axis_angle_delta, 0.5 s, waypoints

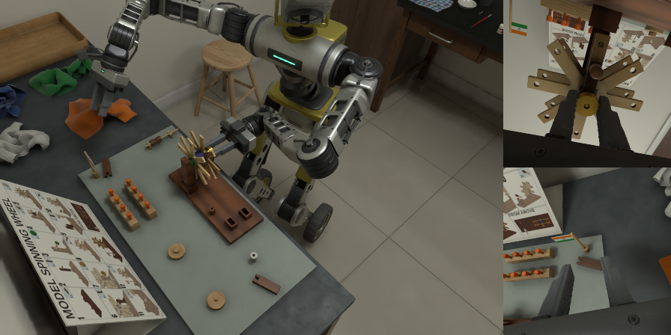R 532 -340 204, 64 0 -76, -12 -99 -10, 34. L 416 -33 132, 97 -23 2, 23 97 -4, 24. Base. Camera 944 473 938, -52 -36 -77, -59 81 2

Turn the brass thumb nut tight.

right position: 0.0 0.0 0.0
left position: 0.0 0.0 0.1; rotation: 0.97 -0.23 0.01 65.0; gripper: 1.4
base: 0.0 0.0 0.0
